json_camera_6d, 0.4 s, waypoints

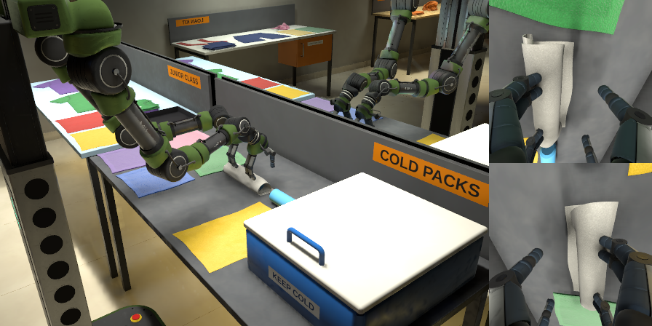R 70 28 1755, 18 84 51, -80 42 -43, 85, tips 0 -52 145, 12 51 147, -12 50 146. L 0 -18 1855, 18 85 50, 80 -42 43, 85, tips 0 52 145, 12 -51 146, -12 -51 146. Base. Camera 1644, -4 -91 -42
{"right": {"position": [0.070, 0.028, 1.755], "rotation": [0.574, 0.328, -0.751, -0.799, 0.425, -0.426], "gripper": 0.085, "thumb": [0.000, -0.052, 0.145], "index": [0.012, 0.051, 0.147], "middle": [-0.012, 0.050, 0.146]}, "left": {"position": [0.000, -0.018, 1.855], "rotation": [-0.573, -0.324, 0.753, 0.799, -0.424, 0.426], "gripper": 0.085, "thumb": [0.000, 0.052, 0.145], "index": [0.012, -0.051, 0.146], "middle": [-0.012, -0.051, 0.146]}, "base": [0.000, 0.000, 0.000]}

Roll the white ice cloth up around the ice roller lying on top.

{"right": {"position": [0.092, 0.020, 1.768], "rotation": [0.574, 0.328, -0.750, -0.799, 0.426, -0.425], "gripper": 0.085, "thumb": [0.000, -0.052, 0.145], "index": [0.012, 0.050, 0.147], "middle": [-0.012, 0.050, 0.147]}, "left": {"position": [0.021, -0.025, 1.869], "rotation": [-0.573, -0.323, 0.753, 0.798, -0.427, 0.425], "gripper": 0.084, "thumb": [0.000, 0.052, 0.145], "index": [0.012, -0.051, 0.146], "middle": [-0.012, -0.050, 0.147]}, "base": [0.000, 0.000, 0.000]}
